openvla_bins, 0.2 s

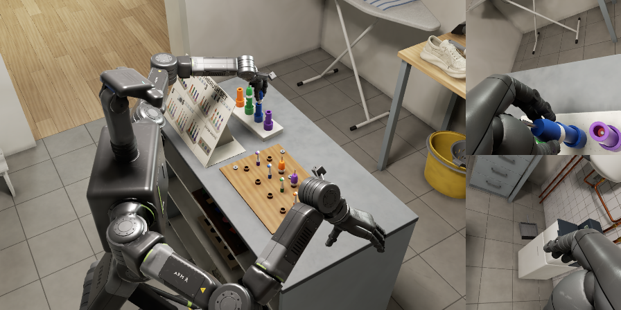R 298 215 1240, 3 74 68, 100 -5 1, 96, tips 15 -12 123, 21 106 124, 4 106 125, -13 107 122, -28 104 102. L 111 -246 2056, 2 73 68, -43 62 -65, 19, tips 15 -26 125, 24 -61 126, 6 -61 125, -10 -41 57, -22 -41 51. Base. Camera 1398, -3 -73 -68

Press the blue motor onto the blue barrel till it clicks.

128 128 128 128 128 128 255 128 128 128 128 128 128 128 128 128 128 128 128 128 128 128 126 122 140 128 128 128 11 128 126 128 128 129 128 128 128 128 128 128 128 128 128 128 128 128 128
